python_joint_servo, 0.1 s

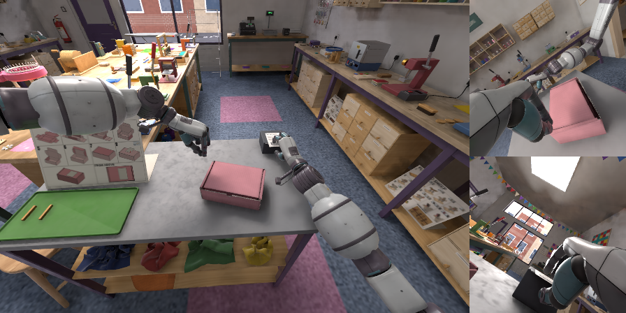R joints 39 30 -23 101 -20 -21 53, 848 -202 80, 80 14 -59, 58 9 81, 32, tips 21 31 153, 30 84 155, 6 84 154. L joints 120 48 -112 93 140 -47 -70, 720 127 154, 0 -18 -98, -3 98 -18, 0, tips 19 -52 152, 25 -64 155, 9 -56 78. Torso joints 483. Base. Head 0 42. Camera 197 0 603, 74 0 -67, 0 -100 0
right.servo_j([0.679, 0.527, -0.405, 1.769, -0.346, -0.362, 0.924])
right.gripper.move(0.032)
right.move_thumb(0.021, 0.031, 0.153)
right.move_index(0.030, 0.084, 0.155)
right.move_middle(0.006, 0.084, 0.154)
left.servo_j([2.098, 0.838, -1.947, 1.616, 2.449, -0.822, -1.215])
left.gripper.move(0.000)
left.move_thumb(0.019, -0.052, 0.152)
left.move_index(0.025, -0.064, 0.155)
left.move_middle(0.009, -0.056, 0.078)
torso.move(0.483)
base.move(0.000, 0.000, 0.000)
head.move(0.000, 0.733)

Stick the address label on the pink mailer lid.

right.servo_j([0.694, 0.522, -0.409, 1.751, -0.342, -0.357, 0.921])
right.gripper.move(0.018)
right.move_thumb(0.022, 0.045, 0.150)
right.move_index(0.030, 0.076, 0.153)
right.move_middle(0.006, 0.080, 0.153)
left.servo_j([2.099, 0.839, -1.948, 1.618, 2.448, -0.820, -1.213])
left.move_thumb(0.026, -0.082, 0.139)
left.move_index(0.032, -0.031, 0.138)
